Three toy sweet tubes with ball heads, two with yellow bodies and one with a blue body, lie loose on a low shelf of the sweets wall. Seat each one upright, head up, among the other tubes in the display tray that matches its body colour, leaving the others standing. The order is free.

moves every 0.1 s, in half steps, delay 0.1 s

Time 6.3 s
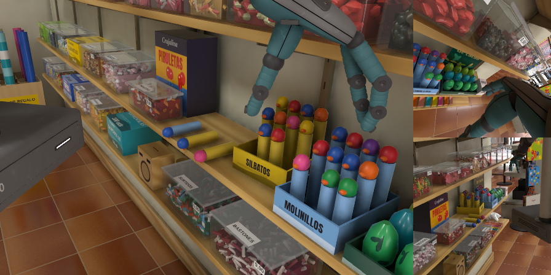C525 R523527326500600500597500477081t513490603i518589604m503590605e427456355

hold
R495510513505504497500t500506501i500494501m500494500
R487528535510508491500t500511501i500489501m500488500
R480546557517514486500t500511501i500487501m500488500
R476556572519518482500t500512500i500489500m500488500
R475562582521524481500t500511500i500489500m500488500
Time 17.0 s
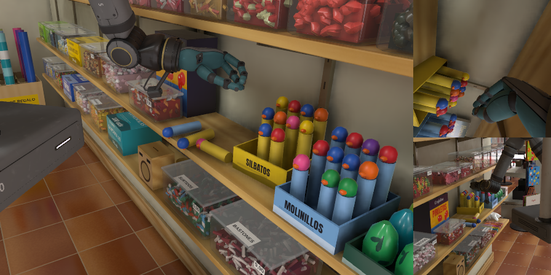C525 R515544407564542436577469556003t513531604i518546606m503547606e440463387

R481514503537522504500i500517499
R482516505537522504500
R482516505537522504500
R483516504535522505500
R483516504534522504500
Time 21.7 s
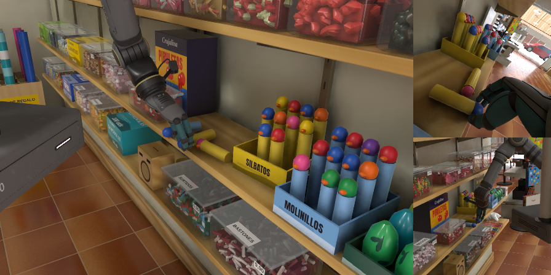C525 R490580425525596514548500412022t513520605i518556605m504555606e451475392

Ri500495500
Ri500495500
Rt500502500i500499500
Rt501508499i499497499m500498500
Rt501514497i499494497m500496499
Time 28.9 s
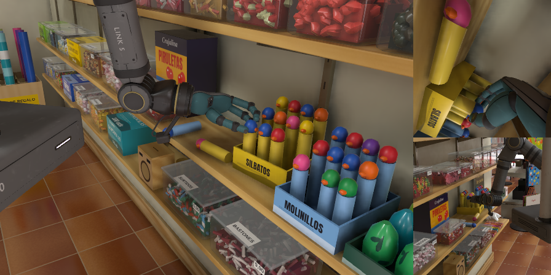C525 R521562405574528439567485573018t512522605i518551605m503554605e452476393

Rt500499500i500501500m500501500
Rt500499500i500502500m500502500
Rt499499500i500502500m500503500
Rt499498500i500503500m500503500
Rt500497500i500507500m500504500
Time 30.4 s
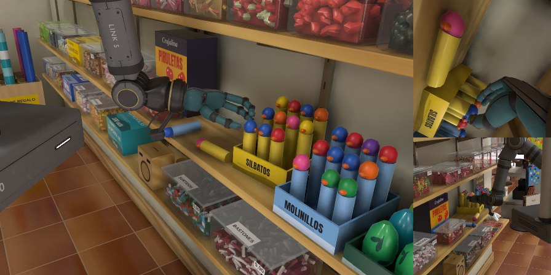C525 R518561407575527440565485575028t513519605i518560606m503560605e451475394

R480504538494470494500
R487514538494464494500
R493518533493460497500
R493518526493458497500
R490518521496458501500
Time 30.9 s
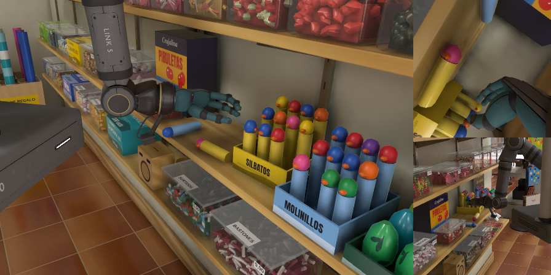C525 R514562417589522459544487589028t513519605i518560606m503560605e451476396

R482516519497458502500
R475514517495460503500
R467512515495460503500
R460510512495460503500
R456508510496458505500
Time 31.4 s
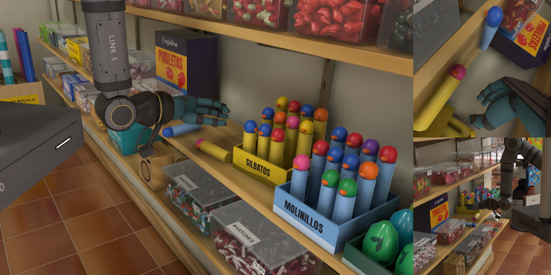C525 R509566423597522490512491599028t513519605i518560606m503560605e452477395

R452508511496458505500
R450508512496458505500
R447508511496460505500
R448506509498460504500
R448506509497458502500
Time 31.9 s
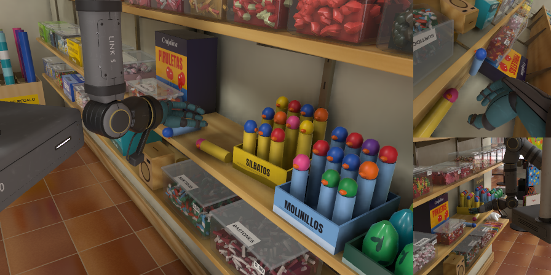C525 R497568427594526522479495598028t513519605i518560606m503560605e452477394

R448508509497460502500
R448510509495462503500
R460508505497470502500
R479504502
R494500499500494500500
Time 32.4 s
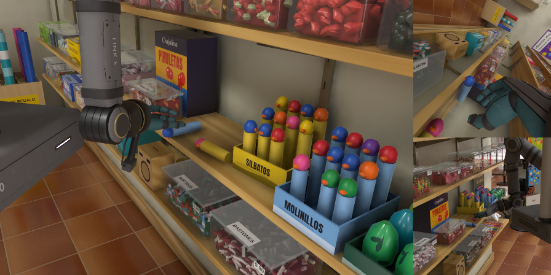C525 R485571430582529549450497587028t513519605i518560606m503560605e453477394

hold
hold
R487504502500488500500t500498500i500501500m500502500
R473508503497478499500t500494500i500506500m500506500
R465514505497472499500
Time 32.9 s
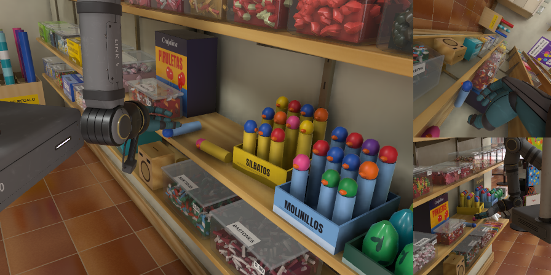C525 R482571431579529554444497583030t513518605i518561606m503561605e453478394

R466516506497474499500
R475520512499476498500
R483524518499480498500
R496528522499486498500
R508530523497492499500
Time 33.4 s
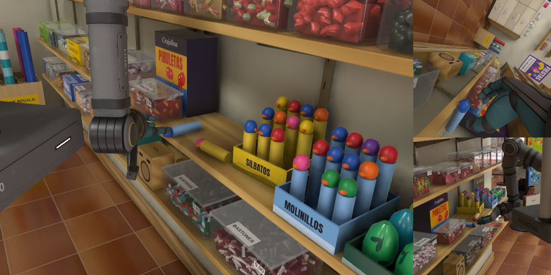C525 R476576434567530568429499570040t513513605i518566606m503566605e455482396

R516526520
R514522514500498500500
R508512509
R504504502
hold
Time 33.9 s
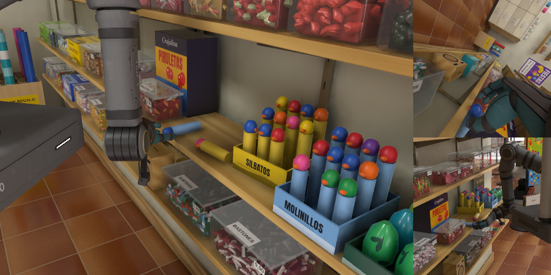C525 R478581439565530570427500568040t513513605i518566606m503566605e457487398

hold
Rt500505500i500496500m500497500
Rt500508500i500494500m500495500
Ri500494500m500495500
Rt500506500i500493500m500495500
Rt500505500i500493500m500495500
Rt500505500i500493500m500495500
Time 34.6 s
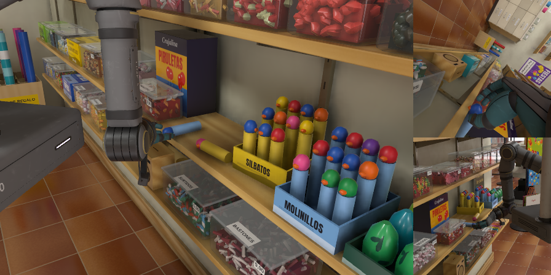C525 R478581439565530570427500568026t513521605i518559606m503560605e457487398

Rt500500499m500495500
Ri500499499m500495500
Rm500495500
Rt500501500m500495500
Rt500506499i499495499m500499499
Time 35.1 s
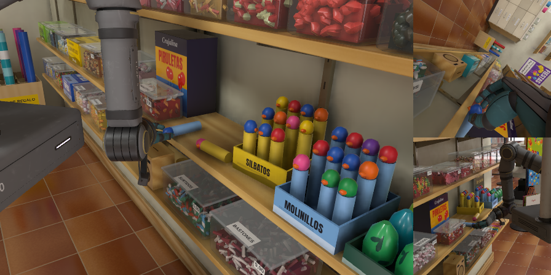C525 R478581439565530570427500568021t513521604i518555605m503553606e457487398

Rt501512497i499491498m500499498
Rt501516496i499490498m500497498
hold
Ri500491497
Ri500490497
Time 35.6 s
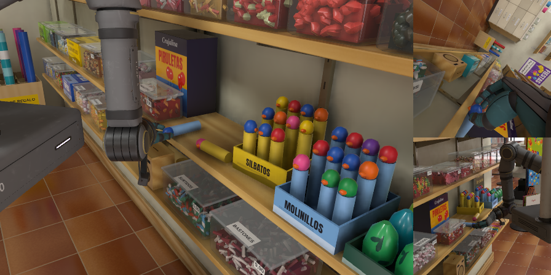C525 R478581439565530570427500568018t512523604i517553606m503553605e457487398

hold
hold
R501478497
R503456493502500503500
R507434478504504509500
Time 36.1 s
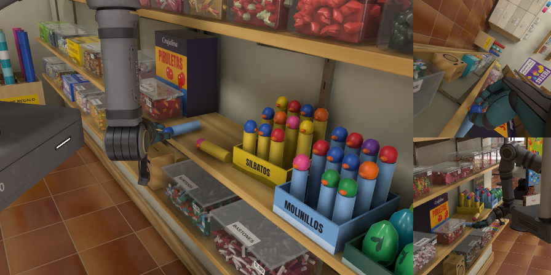C525 R478580439565530570427500568018t512522604i518553605m503553605e457487398

R515422461507508517500e472438469
R523416441510514525500
R528418431514518532500
R530426422515520533500
R528432421516520535500
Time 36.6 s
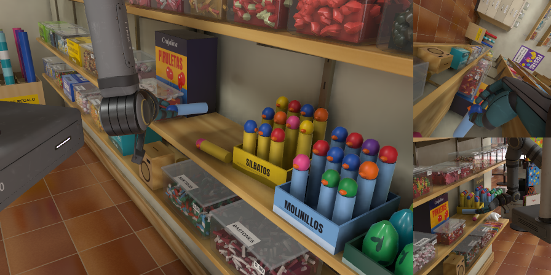C525 R482563429566536566434485574018t512522604i518553605m503553605e450472390

R527438422515520536500
R526442424515520536500
R526446424513522534500
R529450425513522534500
R530456427512522535500
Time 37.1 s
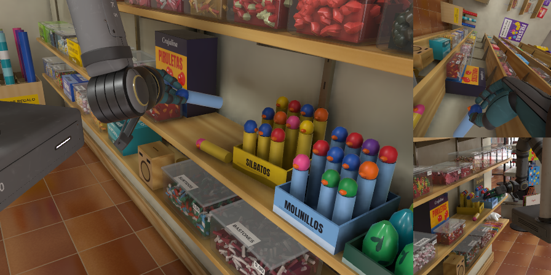C525 R488549410564548560456459580018t512522604i518553606m503553605e444464378

R531464428512522535500
R534470429510524537500
R536476432510524537500
R540482434510522537500e502502492
R541488436507522536500
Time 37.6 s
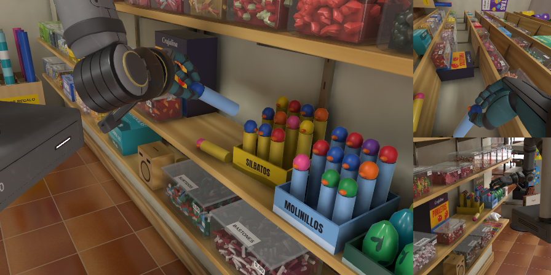C525 R496541393559561553486443581018t512522604i518553606m503553605e440460372

R544494439506522537500
R544498439506522537500
R543502442506520537500
R541504443506520537500
R540506444504520538500
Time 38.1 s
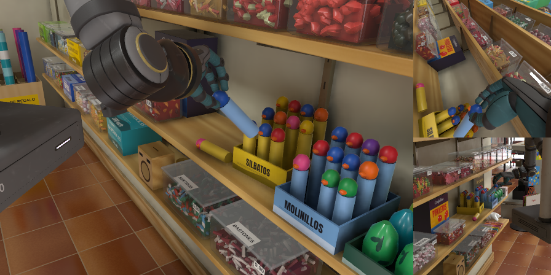C525 R505540378546575548518439577018t512522604i518553606m503553605e443462370

R541508443504520538500
R546508443504522538500
R550508442504522538500
R558506446501522538500
R564506452501520538500
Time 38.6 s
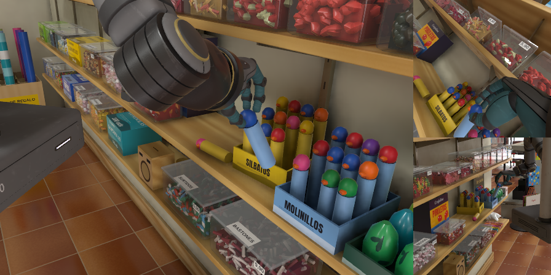C525 R515542365528585545549447569018t512522604i518553606m503553605e449467367

R566506465499518534500
R558506478499514527500
R538502492498508516500
hold
hold
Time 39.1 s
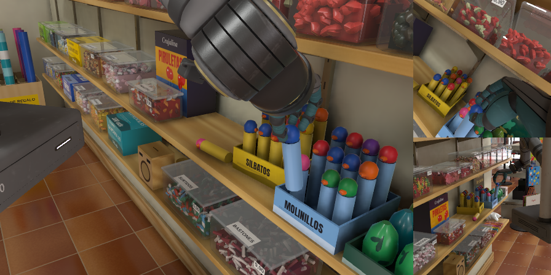C525 R528544357511590542569462562018t512522604i518553606m503553605e457475365

hold
R495504489504504507500
R495510482506506513500
R514508493504506517500
R535504513498504516500
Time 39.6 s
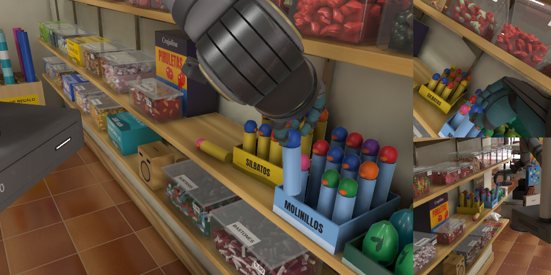C525 R528545355507590544572465560018t512522604i518553606m503553605e457476364

R544504523497502509500
R537508523496500505500
R527514518497500502500
R519518514
R514522510497498502500
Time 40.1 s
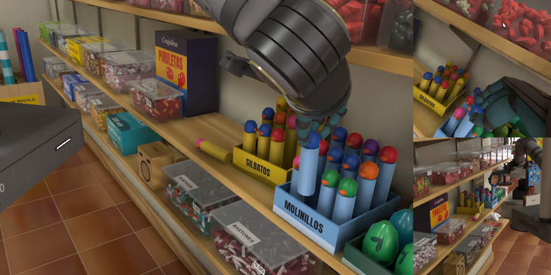C525 R536547360501591542575472560018t512522604i518553606m503553605e461481365

R511524505
R505526504497498502500
R504528502497500502500
R501528502
R500528500499500503500
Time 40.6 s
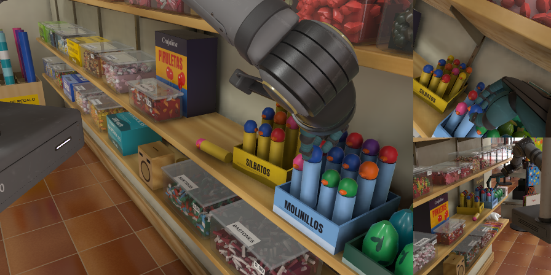C525 R538553361499592539575475561018t512522604i518553606m503553605e463485366

R500526500499500503500
R500524500
R500520500498498501500
R499514498
R499508498
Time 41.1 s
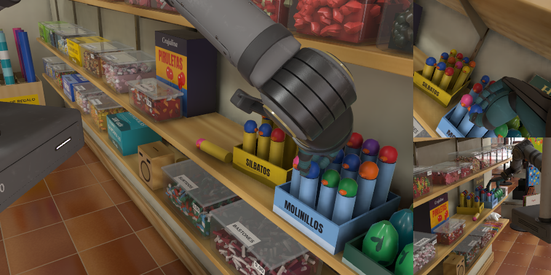C525 R538559361497592539575476562018t512522604i518553606m503553605e465488365

Rt502513497i499489496
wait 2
Rt501507499i500495499m500498500
Rt500501500i500501500m500501500
Rt500499500i500501500
Ri500502500m500502500
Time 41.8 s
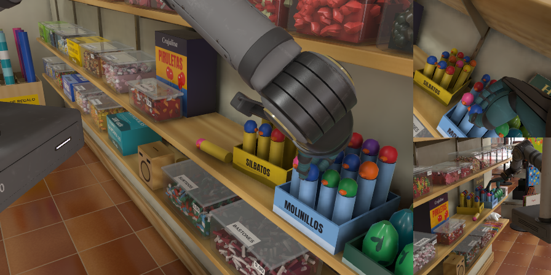C525 R538560361497592538575476562020t512521605i518554606m503554605e465488365

Rt500498500i500502500m500502500
Rt500497500i500503500m500503500
Rt500496500i500503500m500504500
Rt500499500i500504500m500504500
Rt501501500
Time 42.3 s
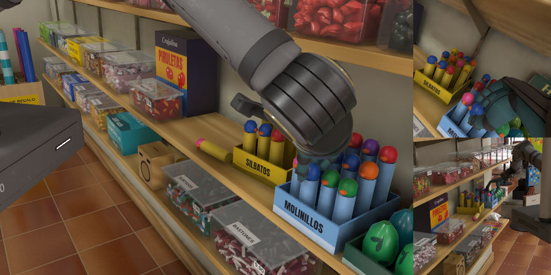C525 R538560361497592538575476562028t512518605i518557606m503558605e465489365

hold
R499496498
R497488499501500497500
R494478499503500493500
R493468500503500491500e491480508
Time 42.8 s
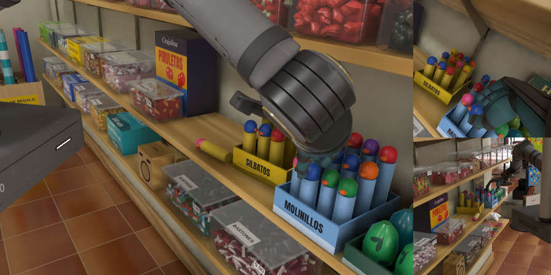C525 R538559361498592539575476562028t513519605i518560606m503560605e465488365

R492464506504500485500
R494462516507500474500
R498466526508500466500
R502474535508500461500
R505484543509500460500
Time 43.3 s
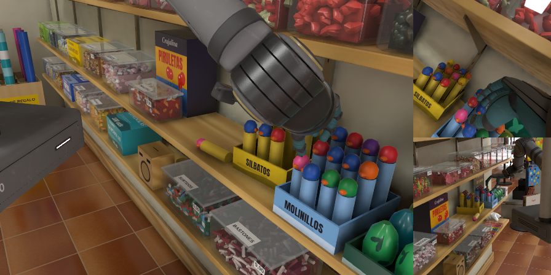C525 R537551365516589543568459560028t513519605i518560606m503560605e461481367

R504490545508502458500
R504496548506504459500
R502498549504504459500
R499502552502506460500
R495504554501508458500
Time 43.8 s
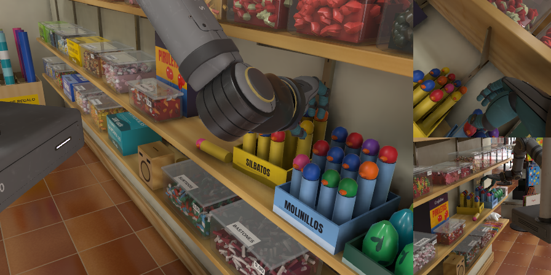C525 R539549376545576546551436557028t513519605i518560606m503560605e459477369

R490506557496512459500
R485506561492514462500
R477504566487516466500
R468502570482520469500e479482548
R461498575478522474500
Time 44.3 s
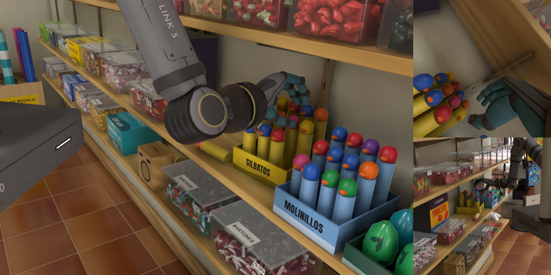C525 R537550391571561535536425556028t513519605i518560606m503560605e457476375

R457498575472524480500
R454500575469524487500
R449506575467522493500
R449512571467520498500
R451520564467518501500
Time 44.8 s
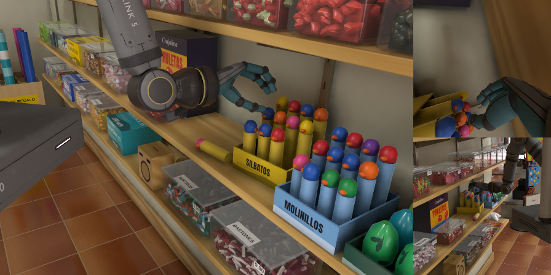C525 R526550408583556507538436566028t513519605i518560606m503560605e448469387

R451528557466516503500
R448536555464516507500
R441544549462516508500
R438548544462516511500
R441548537466512513500
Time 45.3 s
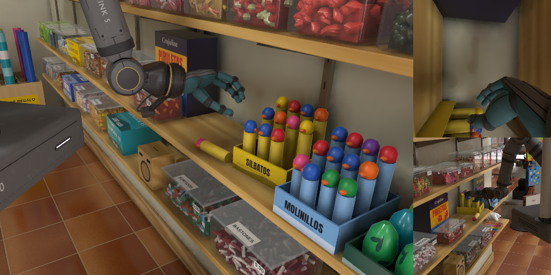C525 R513559421579557479550459576028t513519605i518560606m503560605e439467397

R445544530470510513500
R460534520478508510500
R480516509
R494504502
hold
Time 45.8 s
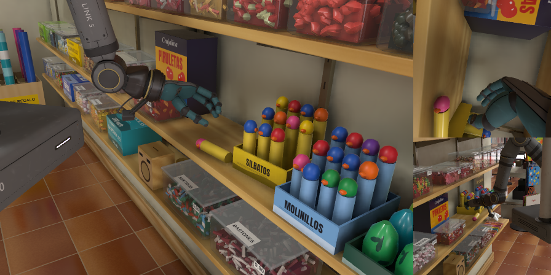C525 R503566426573558463557477579028t513519605i518560606m503560605e435469405

hold
R487510506493504504500t500498500i500502500m501502500
R471522515484506508500t500494500i500506500m501506500
R466536513482506510500
R470542506486502507500m500504500
R487546495491500504500
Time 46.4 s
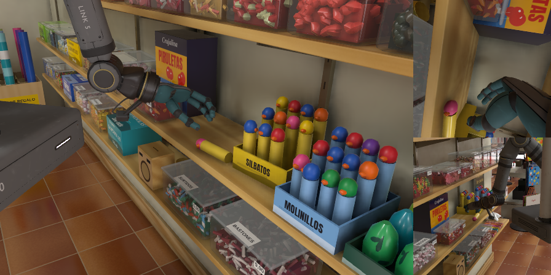C525 R499570428569558457560486578037t513515605i518565606m504564605e433471408

R501544490
R511538488
R513530487
R509518492
hold
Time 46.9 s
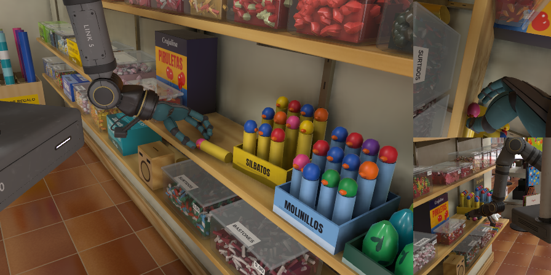C525 R499580426568557454561490579040t513513605i518566606m504566605e437478412

hold
hold
Rt500506500i500494500m500495500
hold
Rt500506500i500494500m500495500
Rt500505500i500494500m500495500
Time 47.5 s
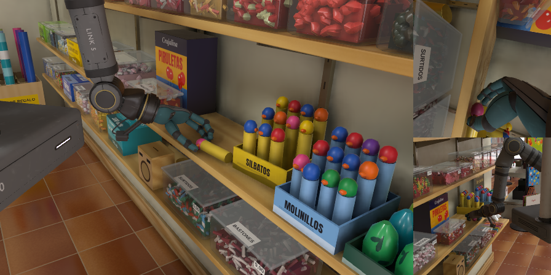C525 R499581426568557455561490579032t513517605i518562606m504562605e437479413

Rt500505500i500494500m500495500
Rt500505500i500494500m500495500
Rt500505500i500494500m500495500
Rt500499500i500499500m500495500
Rt500499499i500499499m500494499
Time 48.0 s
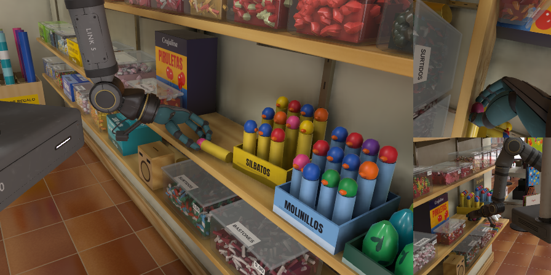C525 R499581426568557455561490579020t513522605i518555606m504555606e437478413

Rt501508498i500494498m500499499
Rt501515497i499491498m500499499
Rt502519495i499489497m500498498
Rm500496498
Rt502515495
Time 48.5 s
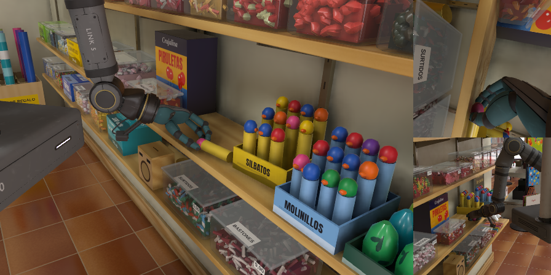C525 R499581426568557455561490579018t512523605i517554606m504554605e437478413

hold
Ri500488496
hold
R501496497
R499480498
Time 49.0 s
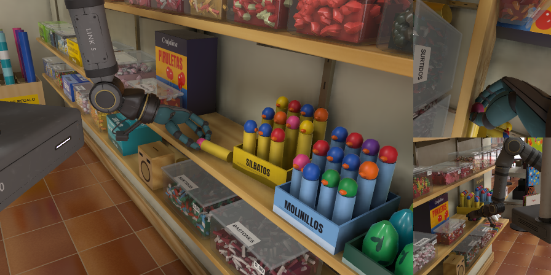C525 R499581426568557455561490579018t512523604i518553606m503554605e438478413

R498460497501502502500
R493438490504508509500
R488428482508512519500
R487430470512516525500
R489440462517518529500
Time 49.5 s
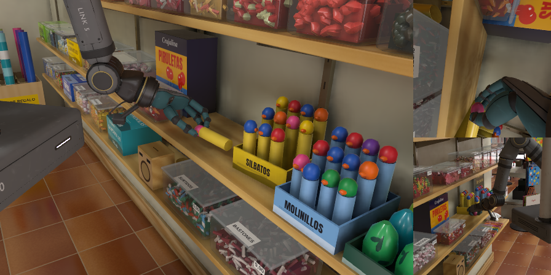C525 R498571424563562453564492576018t512523604i518553606m503554605e433469406

R495454457518518531500
R504462456520516533500
R513470455522514533500
R519472453524512532500
R523476451526510531500
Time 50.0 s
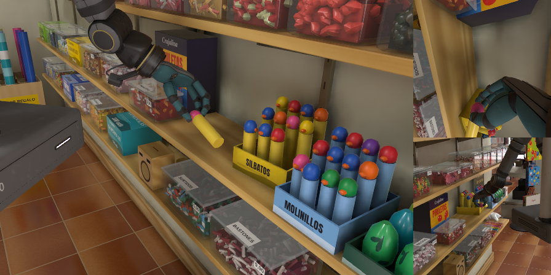C525 R496561415539582458575499566018t512523604i518553606m503554605e425456388

R524476450529508529500
R526478449531506528500
R526478446531506528500
R527482443532506526500
R528482445533504524500
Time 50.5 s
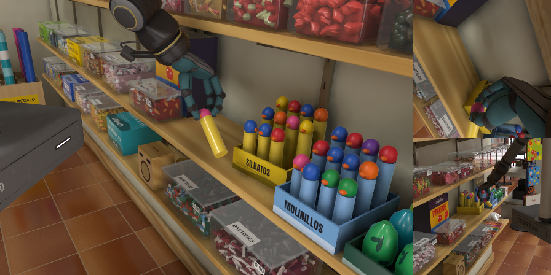C525 R501556404515596477579502561018t512523604i518553606m503554605e424453378

R532484447536502521500e528508467
R534486450537502519500
R537488451538502518500
R538488453539500515500
R538490453541500514500
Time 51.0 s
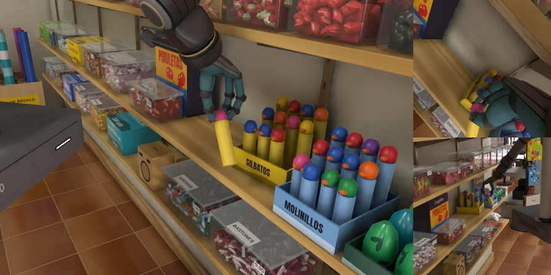C525 R508553393497600506580499559018t512523604i518553606m503554605e431455371

R539490454541500511500
R539490457540500509500
R540488459542500508500
R540488459542500508500
R542486462542502505500
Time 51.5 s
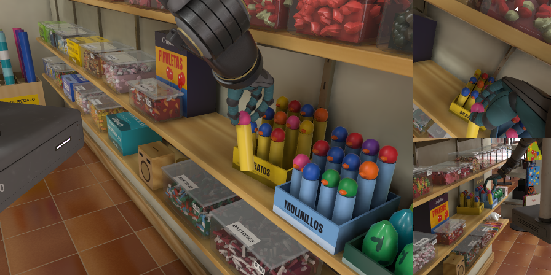C525 R517550384488592538581486557018t512523604i518553606m503554605e444463363

R542484469538502503500
R546484479536504500500
R547486490531504499500
R546490500523504499500
R532494505514502500500
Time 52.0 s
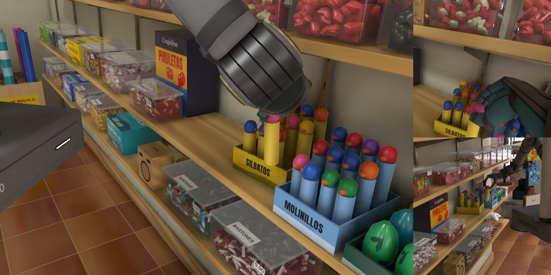C525 R527546378487576564582472549018t512523604i518553606m503554605e454474355

hold
hold
hold
hold
hold
R506500498509504499500
